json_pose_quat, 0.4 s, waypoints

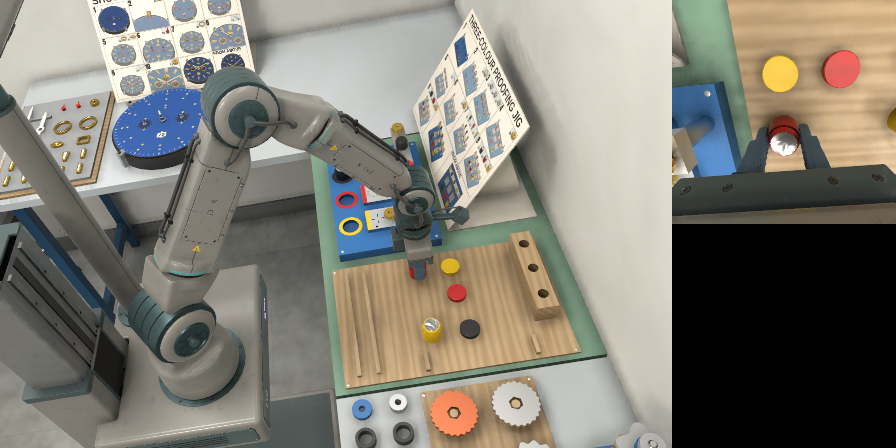R 494 157 26, 0 0 -100, 0 -100 0, 34. Base. Camera 400 -576 1037, -4 66 -75, 99 -10 -14
{"arm": {"position": [0.494, 0.157, 0.026], "rotation": [0.001, 1.000, 0.000, 0.001], "gripper": 0.034}, "base": [0.000, 0.000, 0.000]}

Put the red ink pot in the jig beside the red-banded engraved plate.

{"arm": {"position": [0.483, 0.178, 0.061], "gripper": 0.024}}
